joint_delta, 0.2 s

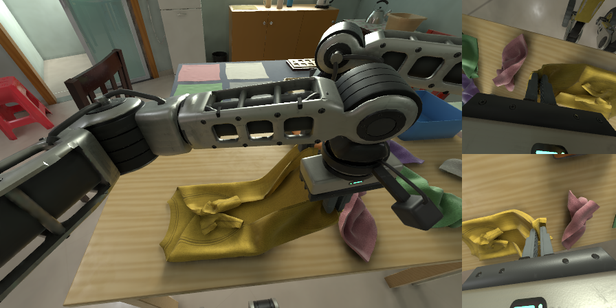R joints 97 51 -93 110 -86 93 59, 416 -215 935, 0 -5 -100, -1 -100 5, 7. L joints 81 -17 -79 91 78 -90 105, 267 -207 934, 0 -23 -97, 1 97 -23, 7. Torso joints 359. Base. Head -6 46. Camera 120 -8 1234, 69 -7 -72, -10 -99 0

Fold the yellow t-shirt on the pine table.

R506456496492503509536498 L498538506550507491511499 B500500500
